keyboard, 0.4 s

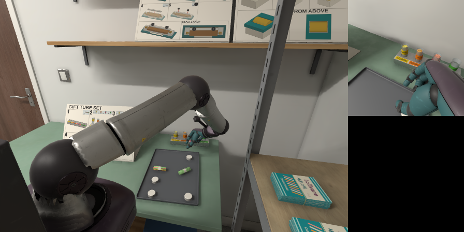R 78 522 816, -56 83 -4, -5 2 100, 18, tips 15 24 125, 15 71 126, 6 43 74, -10 40 66, -21 39 59. Base. Camera 612, 0 40 92, 100 -1 0

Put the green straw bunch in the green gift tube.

> d2 f24 s75 k1 q20 l2 x1
